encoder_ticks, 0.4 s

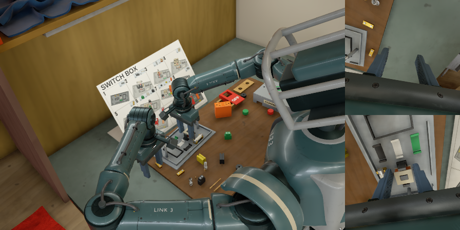R joints 91 10 -104 64 -83 78 -41, 552 -44 51, 0 0 -100, 100 6 0, 40. L joints 93 48 -88 107 93 -94 69, 446 201 143, 0 0 -100, -18 98 0, 53. Torso joints 393. Base. Camera -182 577 957, 61 -47 -64, -68 -72 -12
3083,2167,868,2777,1102,2939,1583,40,3109,2594,1045,3260,3107,983,2831,53,393,0,0,2048

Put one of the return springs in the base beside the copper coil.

3127,2180,887,2812,1123,2977,1647,40,3109,2593,1045,3260,3107,983,2831,53,393,0,0,2048
